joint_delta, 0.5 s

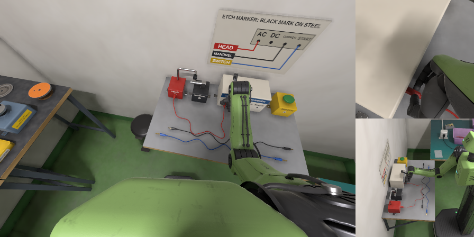R joints 22 10 88 -98 101, 564 -241 35, 31 45 -84, -9 -87 -49, 3, tips 17 34 107, 19 58 109, 6 45 63, -10 43 56. Torso joints 785. Base. Camera 115 3 673, 49 2 -87, 4 -100 0

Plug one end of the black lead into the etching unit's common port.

R481513568452499513t500491500i499512499m500498509r500497508
